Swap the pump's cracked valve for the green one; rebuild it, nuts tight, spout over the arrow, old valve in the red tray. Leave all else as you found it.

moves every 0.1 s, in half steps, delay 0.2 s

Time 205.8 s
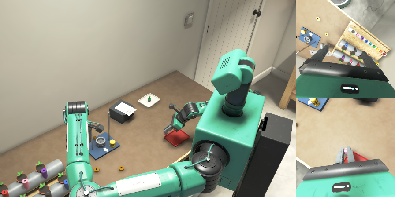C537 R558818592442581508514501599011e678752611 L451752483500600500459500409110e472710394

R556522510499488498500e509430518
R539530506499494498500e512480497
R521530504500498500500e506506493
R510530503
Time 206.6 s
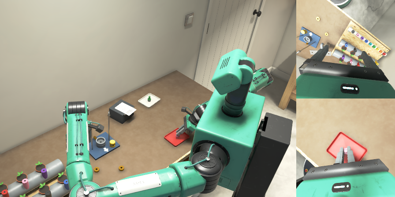C537 R571828595442581502505501600011e681736616 L451752483500600500459500409110e472710394

hold
hold
R501498497
hold
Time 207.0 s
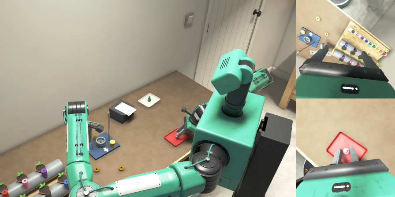C537 R571828595442581502505501600026e681737616 L451752483500600500459500409110e472710394

R510486498
R523470497
R516462502502504499500
R493466514502510499500
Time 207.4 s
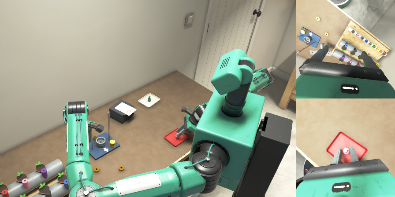C537 R572826595442581502505501600026e682733616 L451752483500600500459500409110e472710394

R464476529500516500500
R445486540500520500500e452520530
R438492549500524500500e449530529
R442494571500528500500e458534519
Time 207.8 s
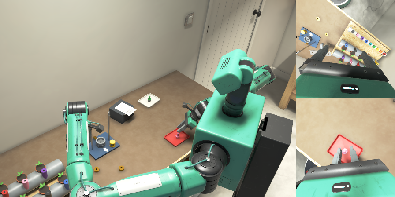C537 R567820600443581508515501599026e678733619 L451752483500600500459500409110e472710394

R450494591500530500500e466534512
R456494604502532499500
R462492608502532499500
R462492610500532500500
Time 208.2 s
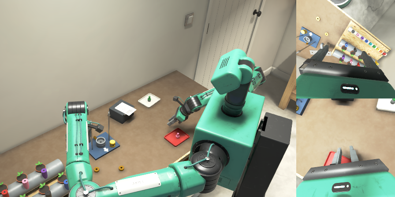C537 R555819619446582520536501593026e671740622 L451752483500600500459500409110e472710394

R462492610500532500500e466548501
R462492608502532499500
R464492609502534499500
R464492607503532501500
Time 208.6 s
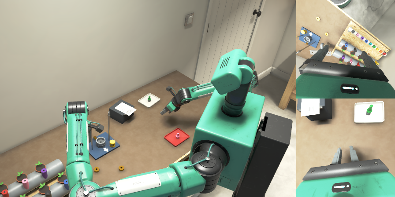C537 R548818640451582530554501584026e663748623 L451752483500600500459500409110e472710394

R464492607501532502500
R467492600500530500500
R471492587502526499500e436548496
R478494563502520499500
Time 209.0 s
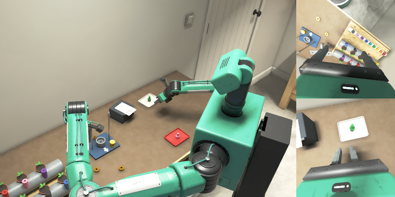C537 R540817663460582541573502569026e652758623 L451752483500600500459500409110e472710394

R486496540502514499500
R495496519
hold
hold
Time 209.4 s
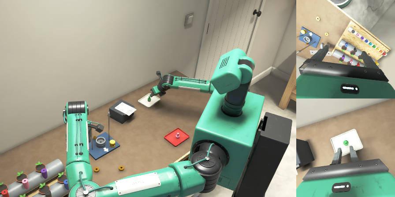C537 R536816675466582546581501559026e644763623 L451752483500600500459500409110e472710394

hold
R502496499
hold
hold
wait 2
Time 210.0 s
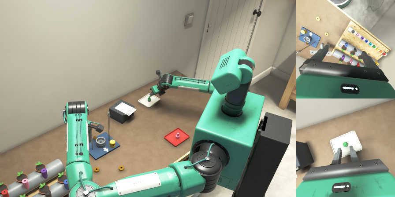C537 R536816676466582546581501559026e644763623 L451752483500600500459500409110e472710394

hold
R502496495
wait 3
R492512507
R483526516
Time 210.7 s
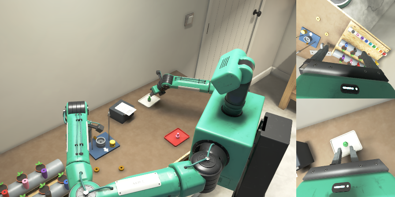C537 R536816675466582546581501559026e644763623 L451752483500600500459500409110e472710394

R479534522
R480536521
R486530519
R491520510
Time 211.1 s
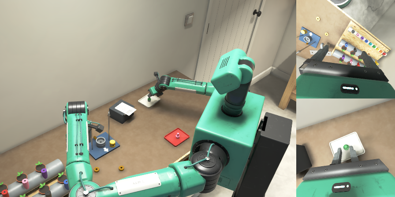C537 R531824680466582546581501559026e638767622 L451752483500600500459500409110e472710394

R498508505
hold
hold
R501496497501500502483
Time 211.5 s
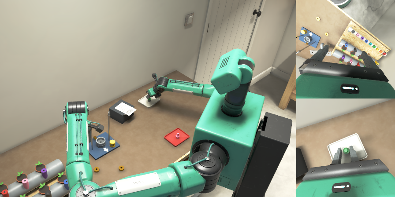C537 R531826682466582546581501559026e635769621 L451752483500600500459500409110e472710394

hold
R501496497500500500500
hold
hold
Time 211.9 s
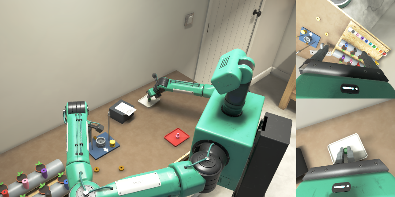C537 R531826681466582546581501559012e636769621 L451752483500600500459500409110e472710394

R501498497500500500497
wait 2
R502478499
R500460496
R500460474
R501472448e511504496
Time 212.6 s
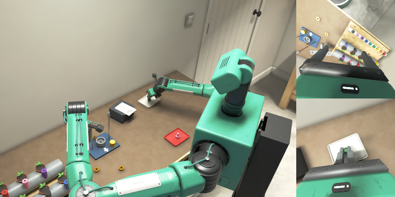C537 R530822681466582546581501559011e636767622 L451752483500600500459500409110e472710394

R498484419500498500500
R496490398
R496492389500498500500
R496492387e507524480
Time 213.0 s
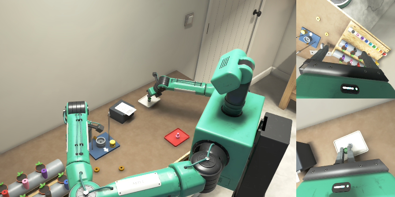C537 R530819666465582546580501559011e640768621 L451752483500600500459500409110e472710394

R497494387500498500500e501530476
R496492387500498500500e497532475
R492492389500498500500e488534477
R487492389500498500500e479538474
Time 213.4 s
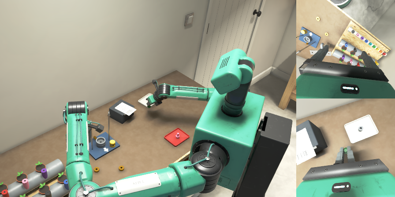C537 R529818645465582545580501560011e642773616 L451752483500600500459500409110e472710394

R479494390500498500500e466542470
R469492392500496500500e453548465
R456492397
R450492402
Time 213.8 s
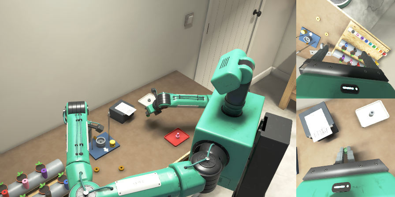C537 R524816619464582545579501562011e636782610 L451752483500600500459500409110e472710394

R437492409500498500500
R429492414498496501500
R421492422e403534451
R416492430500498500500e400528450
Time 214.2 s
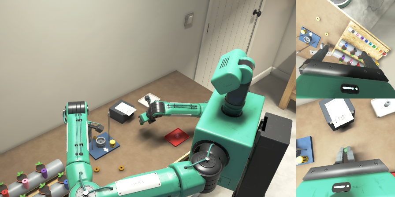C537 R513815602463582544578501563011e619791602 L451752483500600500459500409110e472710394

R411492435e396518451
R409492440501498502500e400508454
R408492444501498502500e401502454
R408492442500496500500e403496453
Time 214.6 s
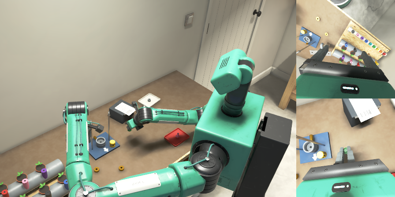C537 R495814587463582544577501564011e598795591 L450752483500600500459500409110e472710394

R408492442
R409494446
R416498458501498502500
R430500476
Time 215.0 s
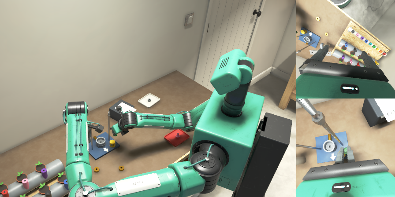C537 R475813575463582543576500565011e577793581 L450752483500600500459500409110e472710394

R452504500
R473506513
R490504513
hold
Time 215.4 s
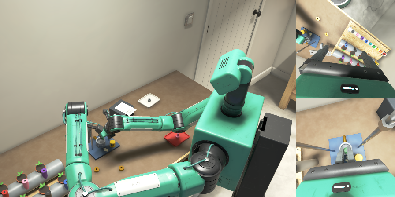C537 R461813572462582543575500566011e568789577 L450752483500600500459501409110e472710394

hold
R503498501
hold
hold
hold
